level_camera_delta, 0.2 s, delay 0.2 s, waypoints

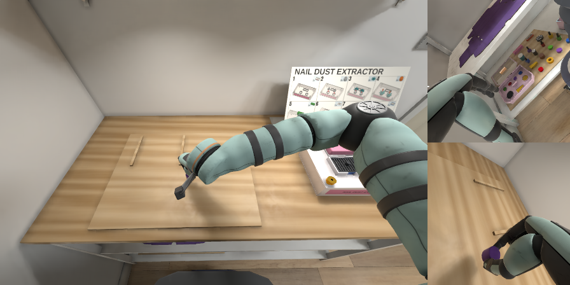R -75 440 256, -1 100 0, -58 -1 82, 8, tips 13 25 104, 13 54 105, 5 37 53. L -331 843 -104, 0 100 0, 0 0 -100, 81, tips 13 10 103, 18 -89 104, 3 -89 105. Base. Head 0 38. Camera 1312, 0 75 66, 100 0 0

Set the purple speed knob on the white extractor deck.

R586494536500536499492t501513496i502488496m500499501 L501500500500500500500 B500500500 E496499
